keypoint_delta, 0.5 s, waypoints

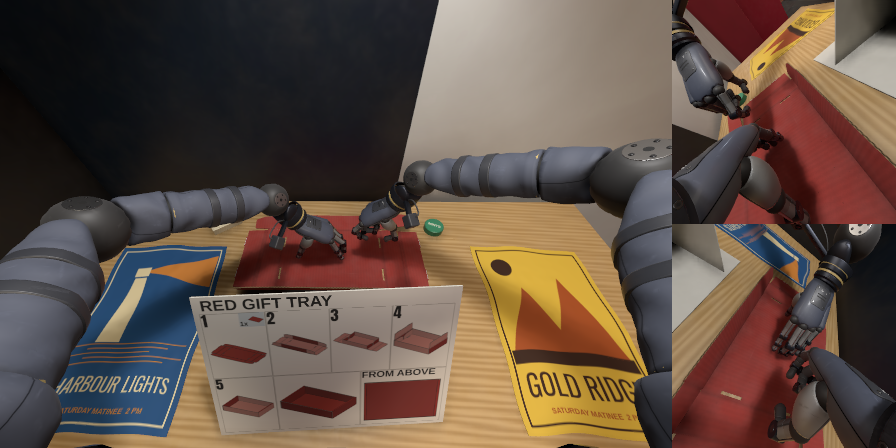R 108 567 436, 17 98 -5, -97 18 19, 24, tips 16 20 106, 16 74 107, 6 44 74, -10 40 66, -21 39 60. L -43 613 422, -3 100 0, -100 -3 -2, 96, tips 15 12 123, 21 -106 124, 4 -106 125, -13 -107 122, -28 -104 102. Base. Head 0 49. Camera 1441, 0 75 66, 100 0 0

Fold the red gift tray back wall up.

R494505536498496469501500499t500499501i499501501m500500501r500500500l500500500 L500505510501500502501499498t500500500i500500500m501501500r500500500 B501500500 E500501
